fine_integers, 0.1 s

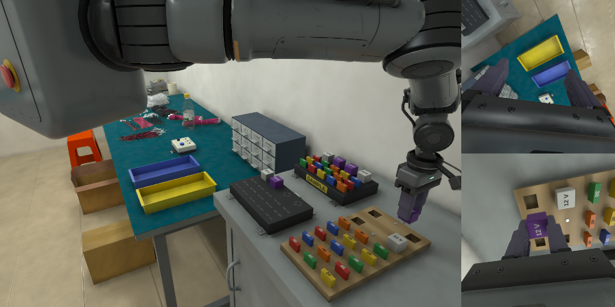R 494 -546 96, 0 0 -100, -91 42 0, 31. L 320 184 415, 0 0 -100, -42 91 0, 94. Base. Camera -226 -577 550, 69 57 -44, 62 -78 -3
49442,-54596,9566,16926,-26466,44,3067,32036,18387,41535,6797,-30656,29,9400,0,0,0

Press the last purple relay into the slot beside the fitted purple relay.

48911,-49740,10705,16932,-26441,-24,0,32033,18438,41531,6818,-30666,27,9400,-6,12,1
